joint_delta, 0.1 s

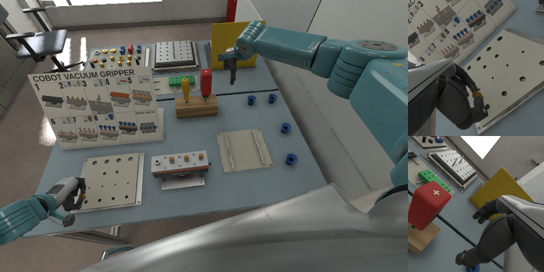R joints 75 35 -86 60 56 -49 46, 646 -301 203, 0 1 -100, 99 -16 0, 74, tips 15 2 124, 24 91 126, 7 91 125. L joints 28 66 -72 108 12 -37 66, 373 313 53, 0 0 -100, -99 17 0, 3, tips 18 -33 106, 19 -59 108, 6 -43 69. Torso joints 508. Base. Head -17 56. Camera 88 -21 673, 53 -17 -83, -30 -96 0

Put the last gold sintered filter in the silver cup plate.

R500500500499500500500501t500500500i500501500m500500500 L525473508566521400490497t500498499i500503499m500500498 E501500
